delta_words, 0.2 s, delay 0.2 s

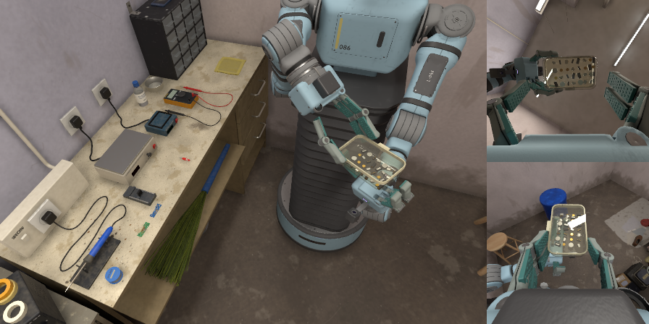R 176 443 395, 54 57 -62, -79 9 -60, 66. L 217 498 373, -34 -93 -17, 60 -8 -79, 120. Camera 902, -5 77 63, 100 6 0

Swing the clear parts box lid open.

R left 2 tipaway 0 close 6 L left 3 up 4 tipnear 1
